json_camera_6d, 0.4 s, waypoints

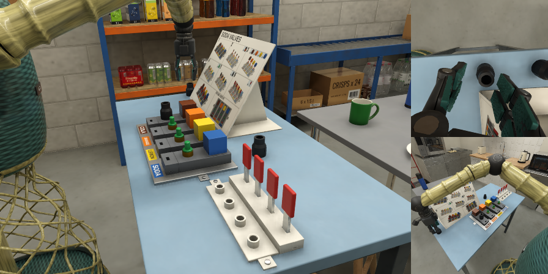R -80 -260 1322, 3 91 42, 100 -1 -6, 52. Base. Camera 405, -4 -91 -42
{"arm": {"position": [-0.080, -0.260, 1.322], "rotation": [0.051, -0.417, 0.908, 0.998, -0.006, -0.059], "gripper": 0.052}, "base": [0.000, 0.000, 0.000]}

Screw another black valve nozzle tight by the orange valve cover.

{"arm": {"position": [-0.069, -0.246, 1.328], "rotation": [0.028, -0.421, 0.906, 0.999, -0.020, -0.040], "gripper": 0.052}, "base": [0.000, 0.000, 0.000]}
